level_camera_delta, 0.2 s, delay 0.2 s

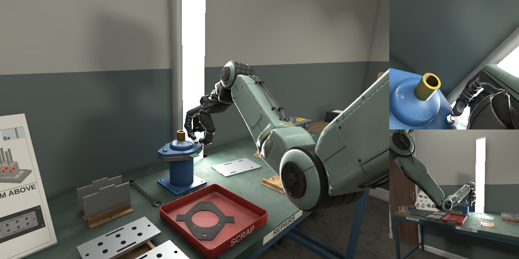R 12 272 770, -5 100 7, -59 -9 80, 7, tips 20 38 129, 24 73 132, 8 54 77, -13 52 69. Base. Camera 396, 0 28 96, 100 0 0

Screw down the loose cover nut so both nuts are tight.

R506501505500493501498t502503499i500500499m500499506r500498505 B500500500
